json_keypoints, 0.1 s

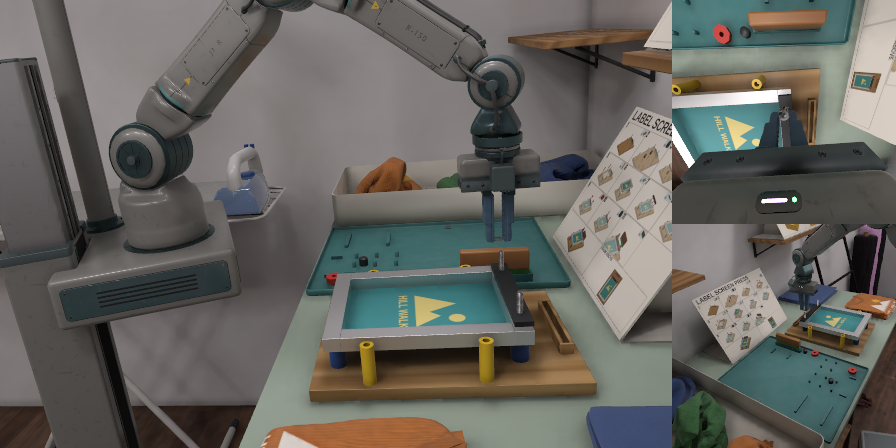R 557 -312 947, 0 0 -100, 95 -32 0, 14. Base. Camera 148 -1045 1256, 20 93 -32, 96 -25 -10
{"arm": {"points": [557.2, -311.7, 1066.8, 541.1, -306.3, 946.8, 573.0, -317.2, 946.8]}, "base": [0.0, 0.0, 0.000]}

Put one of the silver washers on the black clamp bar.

{"arm": {"points": [538.3, -368.5, 1081.7, 528.5, -365.5, 961.7, 547.4, -372.0, 961.7]}}
